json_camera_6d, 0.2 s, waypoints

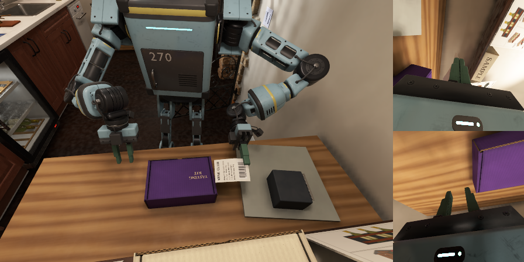R -245 96 602, 2 91 41, 99 -7 10, 30. L 167 104 591, 3 82 -57, 4 -57 -82, 0. Base. Camera 1495, 2 -67 -74
{"right": {"position": [-0.245, 0.096, 0.602], "rotation": [-0.123, -0.402, 0.907, 0.992, -0.066, 0.105], "gripper": 0.030}, "left": {"position": [0.167, 0.104, 0.591], "rotation": [0.999, -0.001, 0.046, 0.037, -0.569, -0.821], "gripper": 0.000}, "base": [0.000, 0.000, 0.000]}

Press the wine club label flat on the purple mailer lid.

{"right": {"position": [-0.234, 0.097, 0.598], "rotation": [-0.270, -0.419, 0.867, 0.962, -0.154, 0.225], "gripper": 0.030}, "left": {"position": [0.114, 0.101, 0.592], "rotation": [0.998, -0.017, 0.054, 0.034, -0.585, -0.810], "gripper": 0.000}, "base": [0.000, 0.000, 0.000]}
